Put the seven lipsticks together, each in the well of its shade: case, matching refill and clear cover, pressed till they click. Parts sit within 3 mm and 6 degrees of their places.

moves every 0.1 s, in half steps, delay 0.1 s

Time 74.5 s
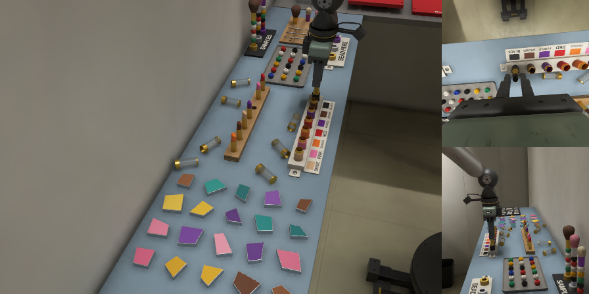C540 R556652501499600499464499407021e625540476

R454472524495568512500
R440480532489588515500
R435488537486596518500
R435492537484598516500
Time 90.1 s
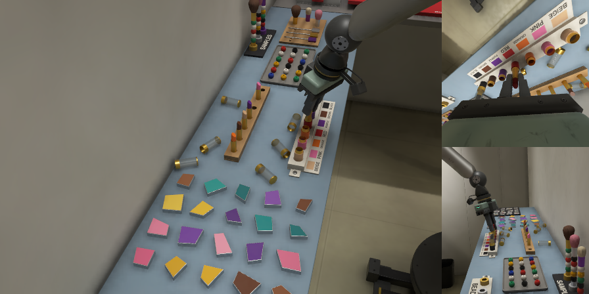C540 R547656471482596521426500433012e623544429

hold
R502502500
hold
R500500500
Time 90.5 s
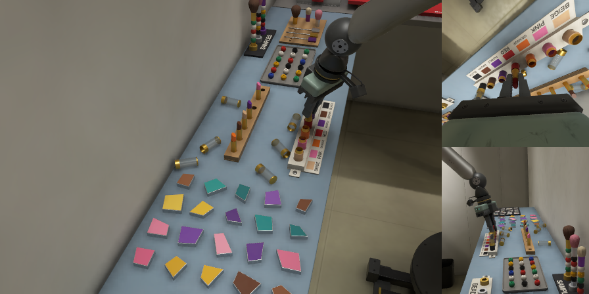C540 R547657471482596521426500433012e623544429

hold
hold
R500500500500500500510
R500500500500500500506
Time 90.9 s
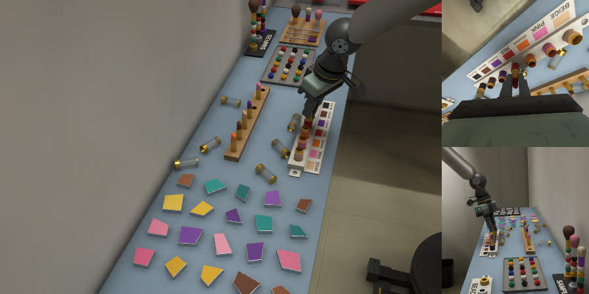C540 R547657471482596521426500433023e622544429

R500500500497500497500
R501490498481500482500
R501482498466500469500
R500482502469500475500
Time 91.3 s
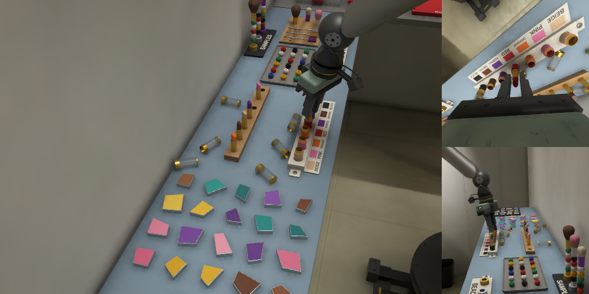C540 R548654471496600505426500433018e619545436

R500490500482500486500
hold
R500498500500500498493
R500500500500500500500
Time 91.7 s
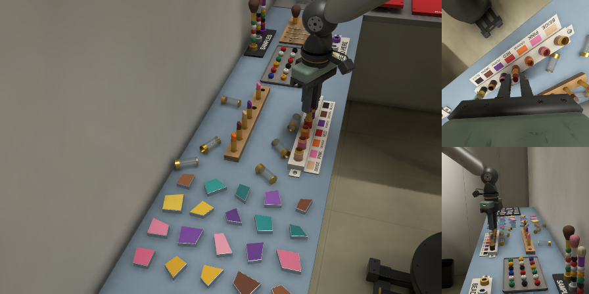C540 R548653471500600500426500433012e617546440

R500500500
hold
R500502500
R500510500
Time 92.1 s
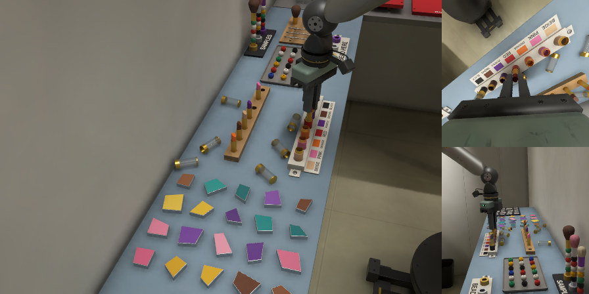C540 R548653471500600500426500433011e617546440

R500518500
R500522500
R502530500
R502532500
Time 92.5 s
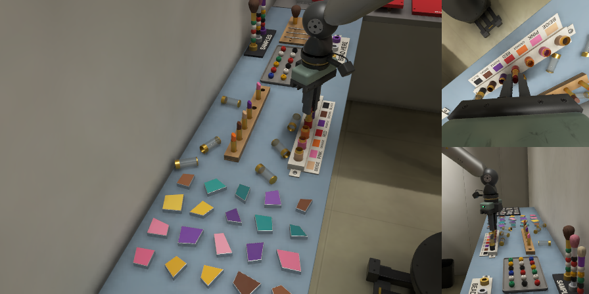C540 R547655471499600500426499433012e617546440

R502536500
hold
hold
R502516500
R502498500
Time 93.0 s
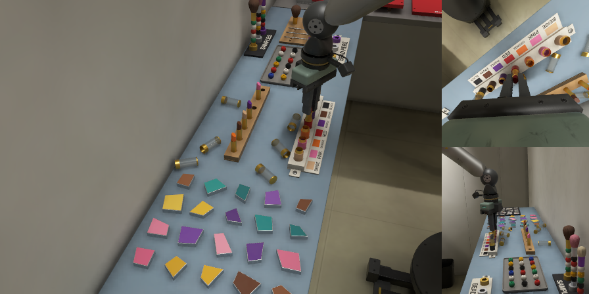C540 R547655471500600500426499433012e617546440

R502492500
R500492500500500500510
hold
hold
